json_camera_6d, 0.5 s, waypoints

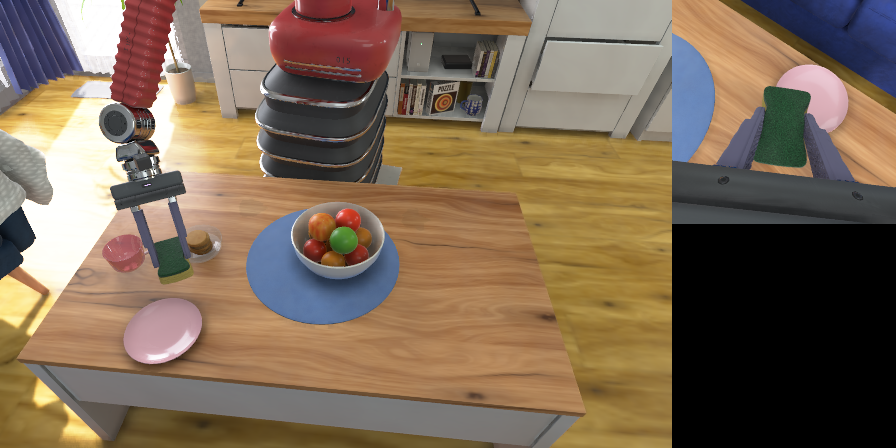R -337 67 872, 23 95 20, -92 28 -27, 50. Camera 785, 0 -72 -70
{"arm": {"position": [-0.337, 0.067, 0.872], "rotation": [0.310, 0.120, -0.943, -0.923, 0.277, -0.268], "gripper": 0.050}}

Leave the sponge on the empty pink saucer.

{"arm": {"position": [-0.355, 0.173, 0.849], "rotation": [0.256, 0.109, -0.961, -0.951, 0.206, -0.230], "gripper": 0.048}}
